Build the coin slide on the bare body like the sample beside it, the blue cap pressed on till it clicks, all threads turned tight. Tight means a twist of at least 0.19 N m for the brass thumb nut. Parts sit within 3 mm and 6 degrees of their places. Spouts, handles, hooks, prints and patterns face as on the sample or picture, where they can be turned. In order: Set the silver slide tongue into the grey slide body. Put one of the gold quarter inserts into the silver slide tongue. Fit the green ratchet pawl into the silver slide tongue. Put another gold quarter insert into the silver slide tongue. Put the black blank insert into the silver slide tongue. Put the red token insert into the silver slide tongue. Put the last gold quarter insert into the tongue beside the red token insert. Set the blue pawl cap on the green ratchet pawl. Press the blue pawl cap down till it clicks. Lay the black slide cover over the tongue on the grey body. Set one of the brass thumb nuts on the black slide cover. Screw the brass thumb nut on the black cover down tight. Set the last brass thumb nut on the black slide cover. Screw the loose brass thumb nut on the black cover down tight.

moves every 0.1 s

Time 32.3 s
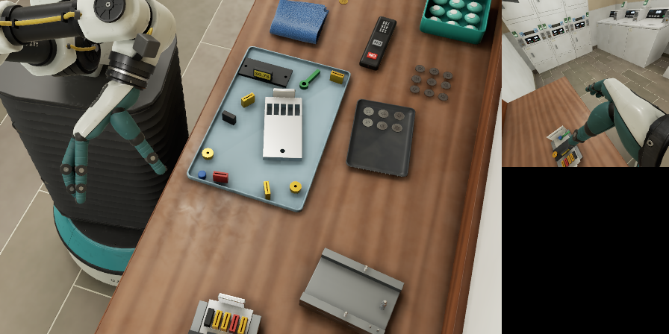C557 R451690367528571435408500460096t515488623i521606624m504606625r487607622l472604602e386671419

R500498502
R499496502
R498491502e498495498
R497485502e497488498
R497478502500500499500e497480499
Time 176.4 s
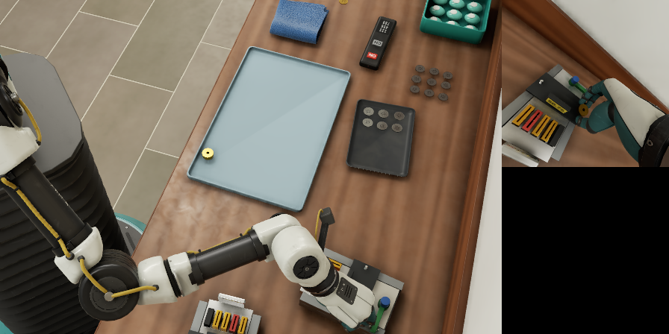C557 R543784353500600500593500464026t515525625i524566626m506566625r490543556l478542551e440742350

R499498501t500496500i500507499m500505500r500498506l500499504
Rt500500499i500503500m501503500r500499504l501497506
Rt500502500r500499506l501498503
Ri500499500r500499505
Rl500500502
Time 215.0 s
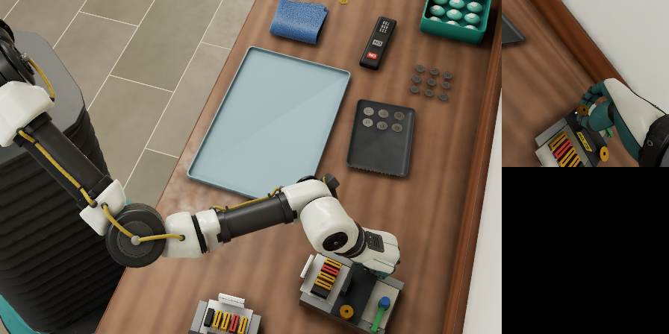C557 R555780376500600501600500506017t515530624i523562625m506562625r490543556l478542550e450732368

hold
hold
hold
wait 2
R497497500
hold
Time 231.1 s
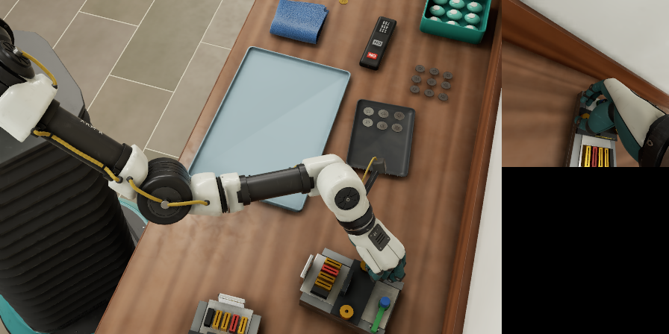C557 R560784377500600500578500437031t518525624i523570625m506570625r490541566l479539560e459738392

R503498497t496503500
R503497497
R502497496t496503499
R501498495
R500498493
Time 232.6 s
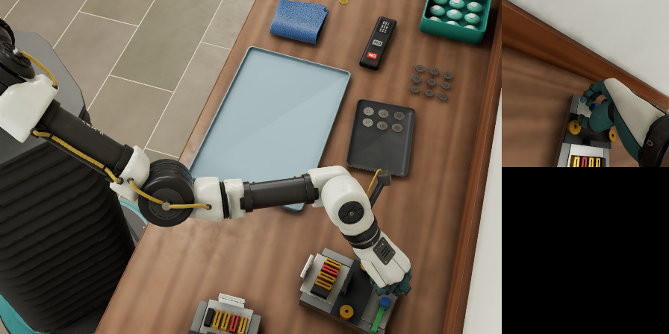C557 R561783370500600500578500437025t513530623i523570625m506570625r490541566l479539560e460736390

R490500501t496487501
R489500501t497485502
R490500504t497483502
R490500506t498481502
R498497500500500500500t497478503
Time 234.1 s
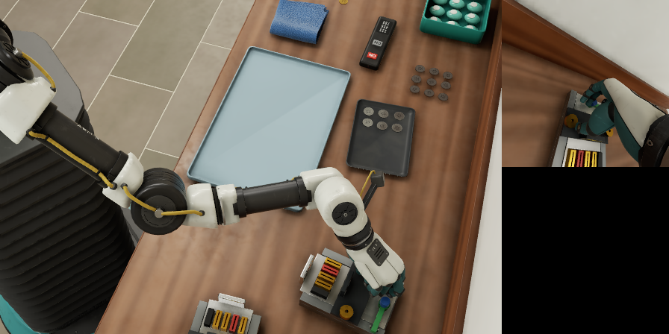C557 R558783369500600500578500438041t512514625i523570625m506570625r490541566l479539560e457737387

R499497498t509515499
R498494496t509516498
R499489497t509516498
R499486499t506509498
R498489500t498499500
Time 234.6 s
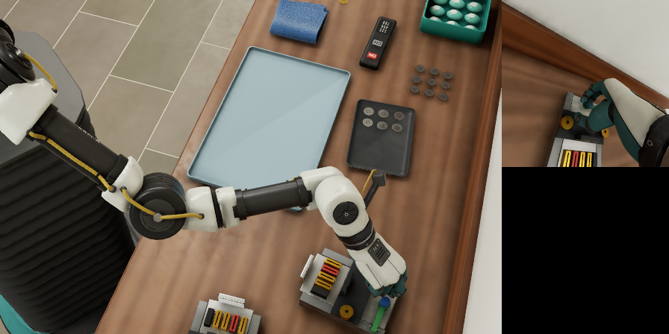C557 R558780368500600500578499437024t521531623i523570625m506570625r490541566l479539560e457736384

Rt494494501
Rt494493501
hold
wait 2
R499498501
R498499502
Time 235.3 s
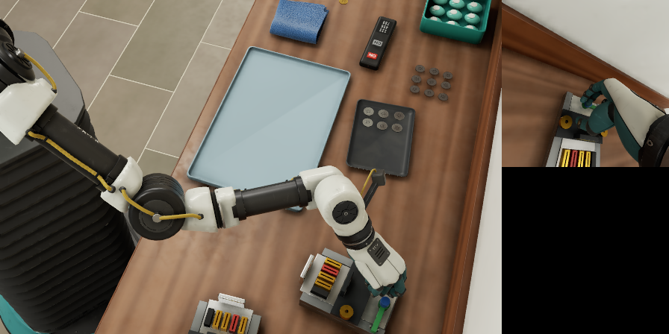C557 R558779368500600500578500437031t515524624i523570625m506570625r490541566l479539560e457736384

R495498509
R492497517
R491498521
R492500520500497500500
R495499512500484500500
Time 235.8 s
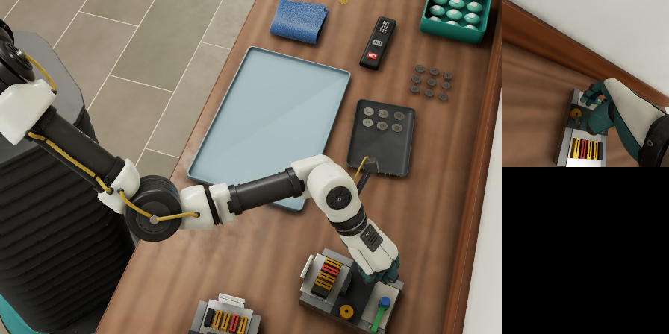C557 R555780375501600500579499438031t515524624i523570625m506570625r490541566l479539560e454739384

R497499505500469500500
R498498500500460500500
R498497500501458500500
R499496500501458500500
R499497501500461500500
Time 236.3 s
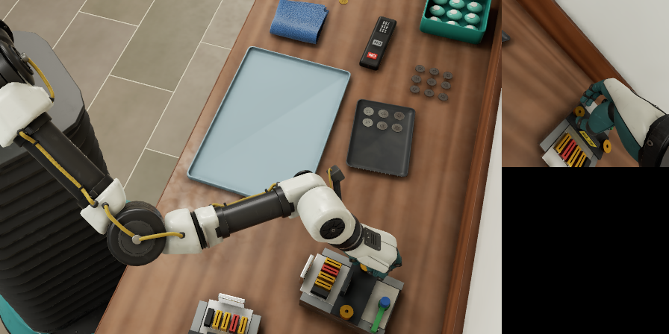C557 R555780377500600500600500498031t515524624i523570625m506570625r490541566l479539560e450733369

R500501501500474499500
R500505501
R499508500501498500500
R498508500t500504500i500497500m500496500
hold
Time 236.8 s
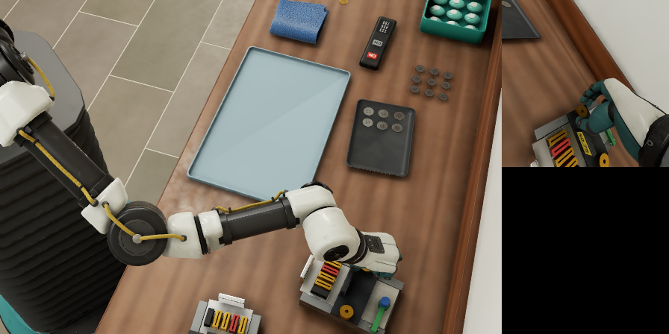C557 R555783377500600501598500521030t515525624i523570625m506569625r490541566l479539560e451731369

Ri500497500m500496500
Rt500498500i500497500m500496500
Ri500497500m500496500
Ri500497500m500496500
R499499501i500497500m500496500
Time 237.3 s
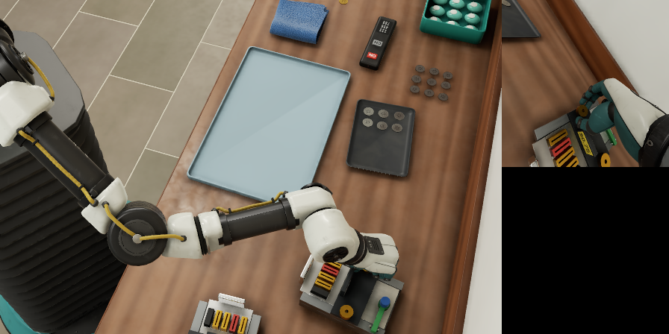C557 R555784377500600501598500521024t515524624i523564625m506562625r490541566l479539560e451732369

Ri500497500m500496500
Ri500497500m500496500
Ri500496500m500501500
hold
Ri500498500
Rt501511498i499496499m500494498r500500499l500500499
Rt502521495i499492497m500489496r500500497l500500497
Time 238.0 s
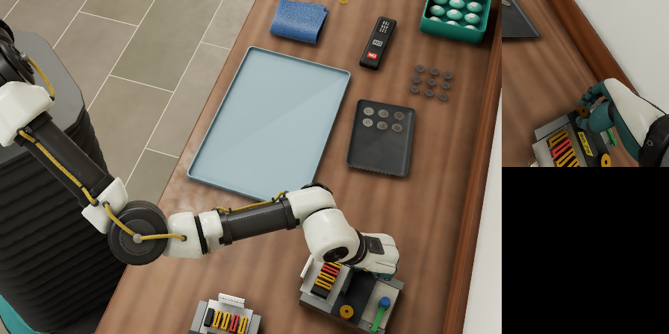C557 R555784377500600501598500521019t515526624i523560625m506560625r490541565l479539559e451732369

hold
Rt502521494i498490496m499490496r500500497
R498498500i498490496r500500497l501501498
Rl501501498
R498498500r500500497l501501498
Rl500500498
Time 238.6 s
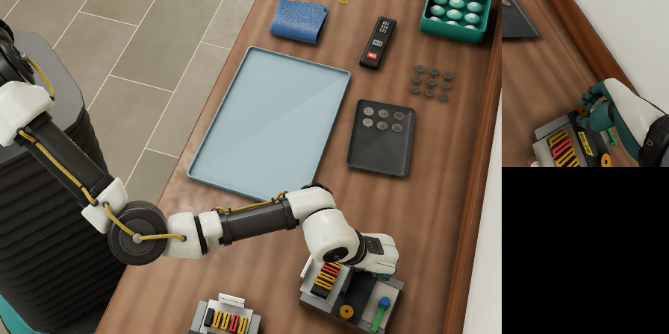C557 R555784377500600501598500521017t515527624i523560625m506559625r490541560l479541555e451732369

Rr500501497l500500498
hold
R498498500500504500500r500501498l500501498
R498498500500511500500
R498498500500517500500t503523492i498488496m500488495r499501499
R498498500499519500500t504526490i498487495m500486493r499501499l500501499
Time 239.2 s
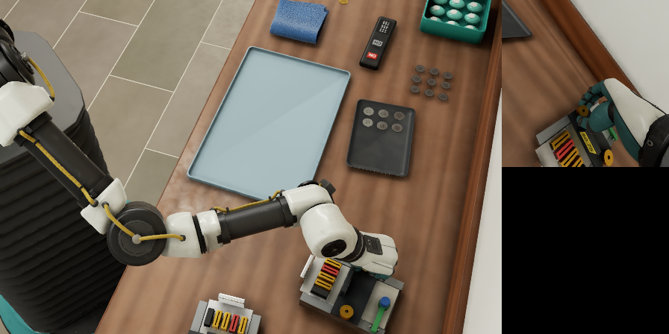C557 R555784377500600501600500508017t514527624i524559625m506560625r490542557l478541552e450733369

R498498500499520500500t505529489i498486494m499484492
R498498500500520500500r500501499
R498498499500519500500i497487495
R498498499500519500500t506528489i497488495
R498497500500516500500
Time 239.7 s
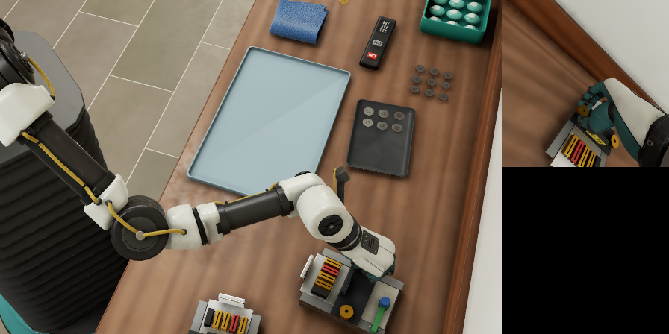C557 R555784377500600501597500474015t512529623i525558624m504559625r490543556l478542551e450738375

R499497500499509500500
hold
R498497499t509527490i496487495
hold
R498497499500501500500
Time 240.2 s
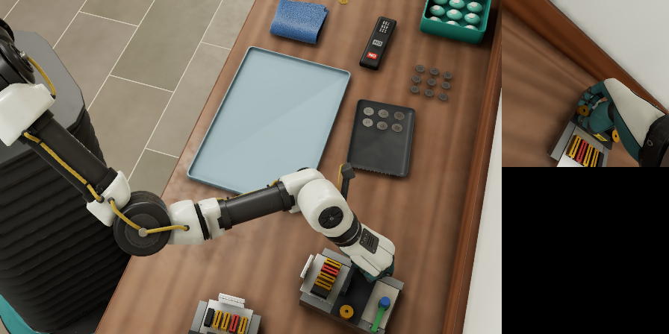C557 R555784377500600500594500467015t512529623i524559625m504559625r490543556l478542551e450739377

R498498499500507500500
R498498499500514500500
R498497499500512500500
hold
Rt510527489i497486494m502484491
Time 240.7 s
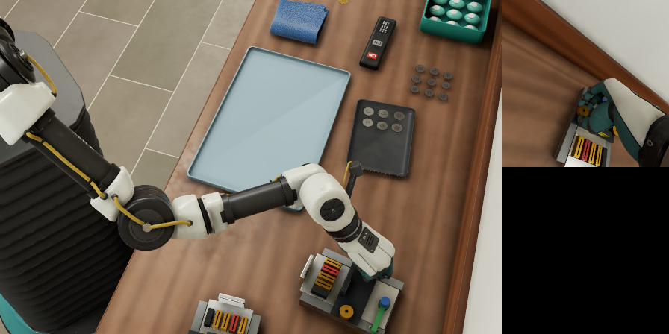C557 R555784377500600500589500454015t512529623i524558625m504559625r490543556l478542551e451740380

hold
hold
R499498501500508500500
R499498501500516500500
R499498501500520500500
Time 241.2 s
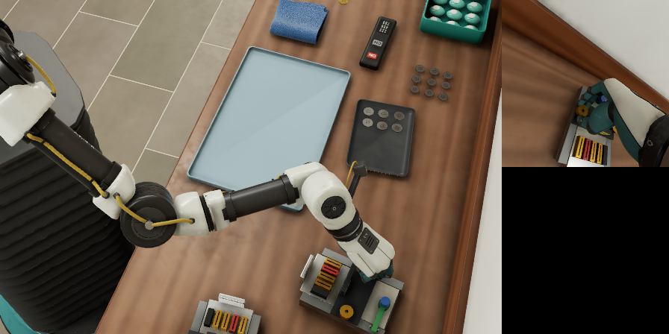C557 R555784376500600500584500445016t513528623i525559625m508559625r490543556l478542551e453740383

R498497501500519500500
R498497501500512500500t511529489m497484492
hold
hold
R498498500500508500500t514529489i496485494
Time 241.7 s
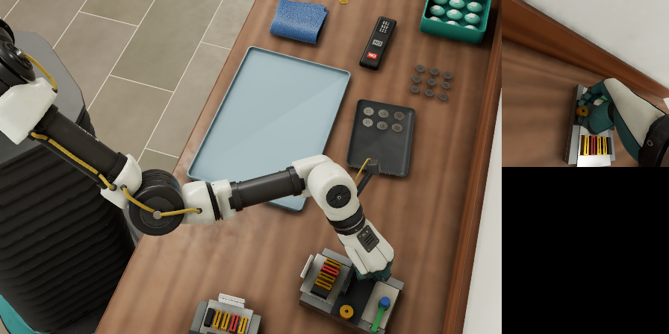C557 R555784376500600500573500432016t511529623i525559625m507560625r490543556l478542551e455741388

R498498500500514500500
R499497502500512500500
Rt515529489
hold
hold
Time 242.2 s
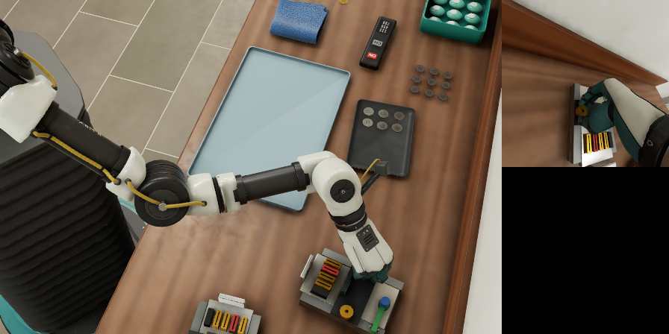C557 R555784376500600500563500423015t512529623i524559625m507558624r490543556l478542551e457740392

R499498502500508499500
R499498502500515499500t516529488m498485492
R500498503500513500500
hold
hold
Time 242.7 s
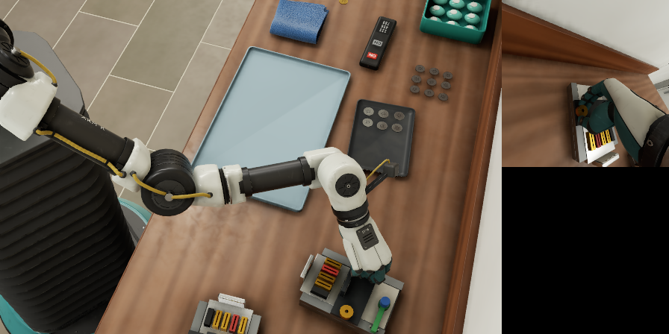C557 R555784376500600500552500414015t512529623i524559625m507558625r490543556l478542551e460738397

Rt518529488
hold
R500498502500505499500
R500498503500512499500
R500498503500513500500
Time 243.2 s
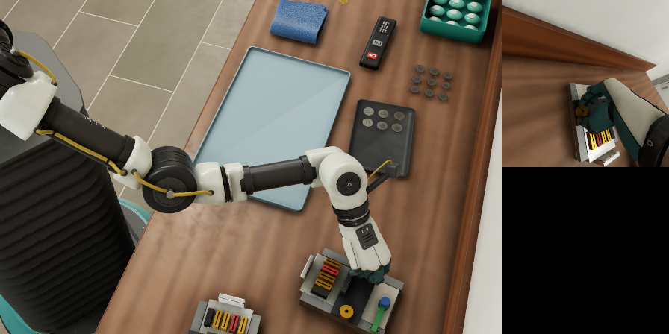C557 R554784376500600500546499411016t513528623i524559625m507558624r490543556l478542551e461737399

R500498503500508500500
hold
R500498503
hold
R499498501500500500500
hold
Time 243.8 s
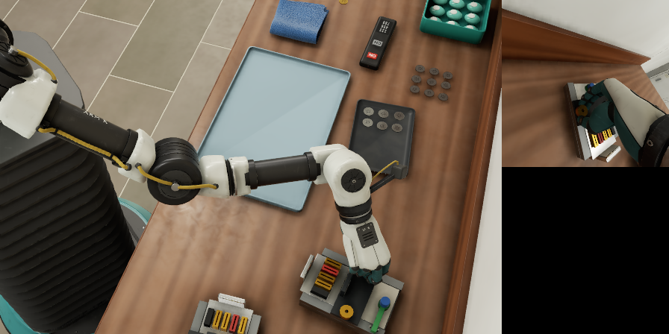C557 R554784376500600499541499409016t513528623i524559625m507559625r490543556l478542551e462736401

hold
R499498501
Rt513526490i497486494m498486492
R500498502t507511497i499494498m499494497
R501497503501502499500t500499500i500501500m500501500
Rt501497500i500503500m501503500
Rt502496500i500505500m501504500
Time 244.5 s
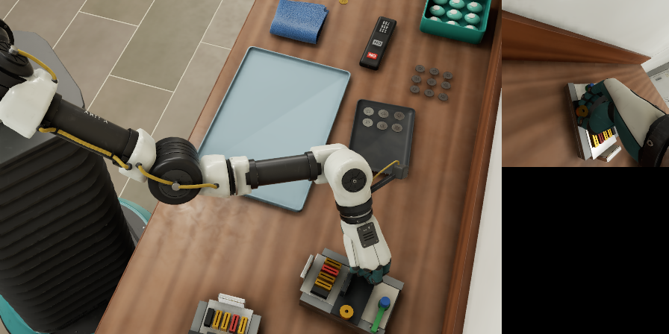C557 R555784376500600500540500408020t512526623i524561625m507561625r490543556l478542551e463736402

Rt503494500i500509500m500510500r500499504l501498502
Rm499510500l500499503
Rt501500501r500497504l501498505
Rm499501501r500499505l500499503
Rr500499505
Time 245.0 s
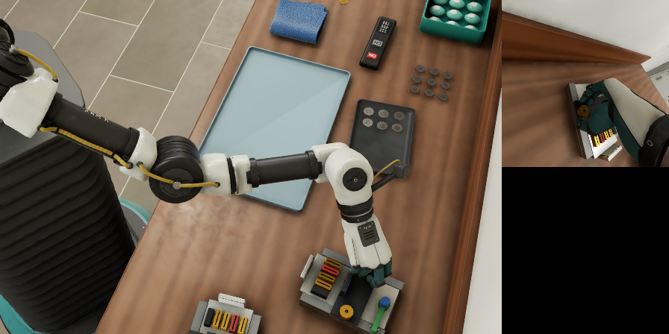C557 R555784377500600500539500408034t514522624i524570625m506572625r490540561l479540556e463735402

Rm500498500r500500504l500500502
hold
R498496500r500500502
R498484501l500500502
R498468501t500496500i500504500m500504500
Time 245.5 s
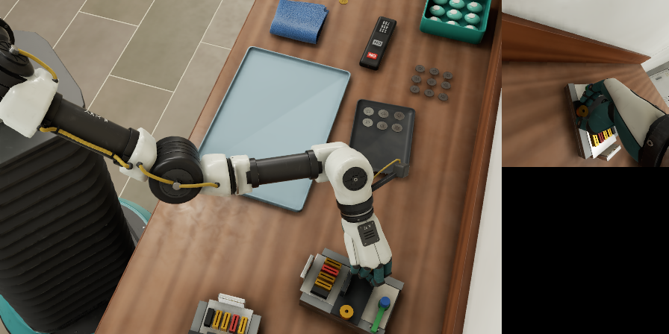C557 R555782377500600500539500408032t515523624i524570625m506570625r490540566l478540558e463735401

R498453500t500484500i500516500m500516500
R498445500t500481500i500519500m500519500l501499501
R498449500
R498458500
R498475500
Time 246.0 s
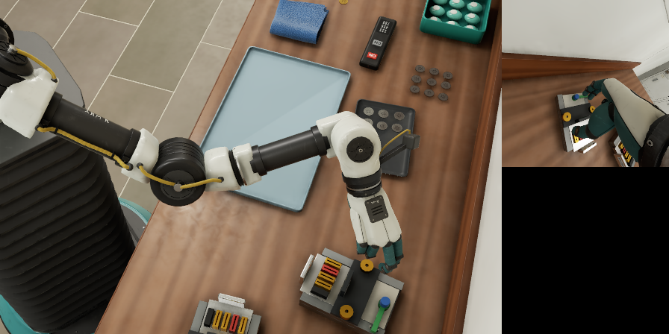C557 R555759377501600500539500408070t514504624i524589625m507589625r490540566l479539560e465731398

hold
hold
hold
R498498501
hold
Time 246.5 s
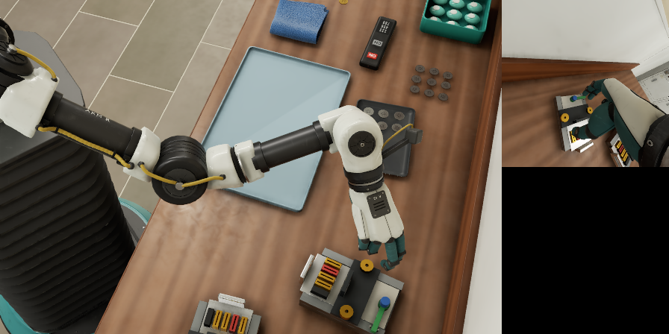C557 R555757377500600500539500408071t514504624i524590625m507589625r490540566l479539560e466730398

hold
hold
hold
hold
hold
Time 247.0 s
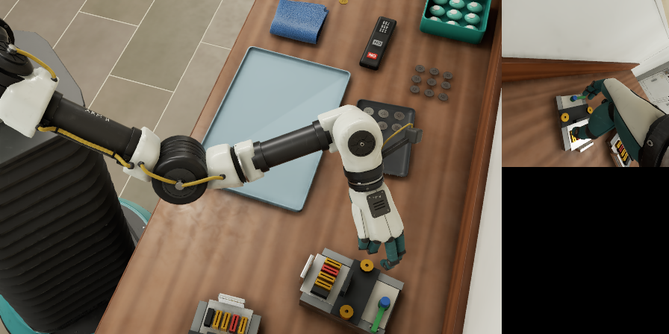C557 R555757377500600500539500408071t514504624i524590625m507589625r490540566l479539560e466730398

done
